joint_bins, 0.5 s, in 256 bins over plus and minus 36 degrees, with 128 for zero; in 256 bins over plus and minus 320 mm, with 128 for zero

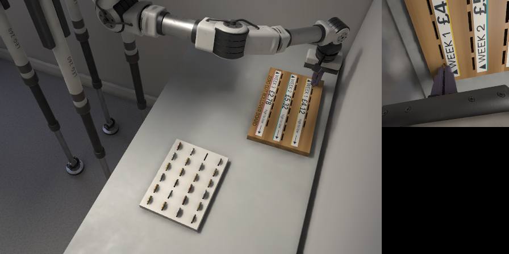R joints 0 94 -107 58 -78 78 135, 829 304 37, 1 -1 -100, -98 -18 0, 2. Torso joints 609. Base. Camera 897 -682 978, -30 51 -81, 86 51 0

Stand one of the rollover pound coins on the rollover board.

128 128 128 128 128 128 128 36 128 128 128 128
